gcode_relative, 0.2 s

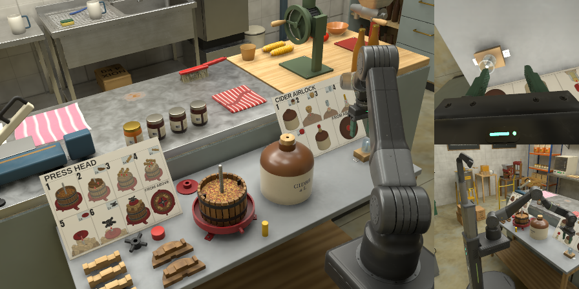R 609 -381 903, -1 1 -100, 11 99 1, 64. Base. Camera -474 692 1828, 77 -32 -55, -42 -90 -7

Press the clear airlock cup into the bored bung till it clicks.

G91 G1 X1.5 Y-32.6 Z-20.0
